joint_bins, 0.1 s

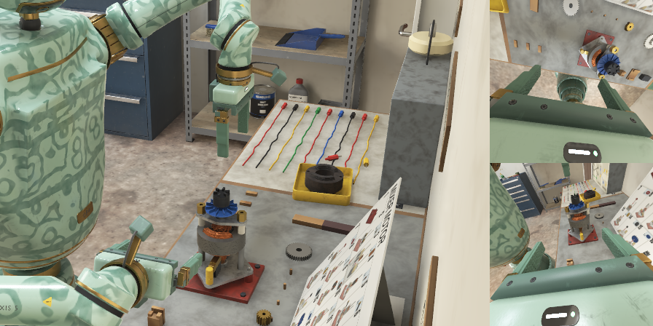R joints 60 72 -63 102 -49 75 -111, 432 -223 211, -4 95 -30, 100 4 0, 110. L joints 132 30 -113 110 142 -91 98, 435 115 265, 1 -1 -100, 0 -100 1, 110. Torso joints 303. Base. Camera 818 -995 823, -27 84 -46, 95 32 2

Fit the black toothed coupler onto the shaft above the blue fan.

128 128 128 128 128 128 128 255 130 136 126 132 128 125 125 255 128 128 128 128
